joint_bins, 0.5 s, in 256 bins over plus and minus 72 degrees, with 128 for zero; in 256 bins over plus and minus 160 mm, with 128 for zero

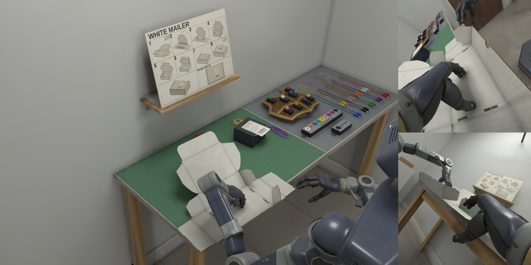R joints 25 -1 13 95 90 -87 -86, 434 -191 767, 52 61 -60, 39 45 80, 83, tips 15 -2 125, 24 96 125, 6 96 126, -10 40 66, -22 39 60. L joints 23 51 -37 70 65 -96 -64, 539 117 778, 2 -1 -100, -7 100 -1, 77, tips 15 1 124, 23 -92 125, 6 -91 124, -10 -40 65, -22 -39 59. Torso joints 440. Base. Camera -263 921 1952, 64 -51 -58, -62 -78 1

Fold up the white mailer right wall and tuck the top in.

127 130 127 86 151 121 87 223 128 128 128 128 128 128 128 128 128 128 128 128 128 128 128 128 128 128 128 128 128 128 202 128 128 128 128 128 128 128 128 128 128 128 128 128 128 128 128 128 128 128
